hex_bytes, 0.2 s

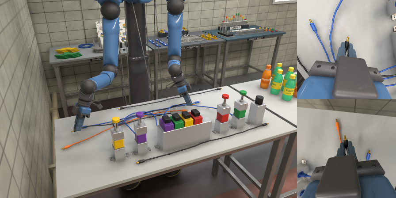R -385 695 1016, -31 90 -29, -62 4 79, 12. L 232 699 1268, 40 91 -12, -20 -3 -98, 12. Base. Camera 1629, -1 47 88, 100 2 0

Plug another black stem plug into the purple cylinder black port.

80169D6BF92980768AFFF83396A7197497F390DFF7800800800
